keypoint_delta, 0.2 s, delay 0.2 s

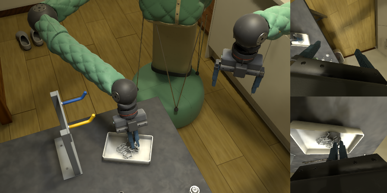R -39 962 620, 15 90 -40, 95 -3 30, 7. L 274 711 673, 0 100 0, 97 0 -25, 110. Camera 996, 0 75 66, 100 0 0

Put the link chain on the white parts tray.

R500501501470500489533499510 L500500500500500500500500500
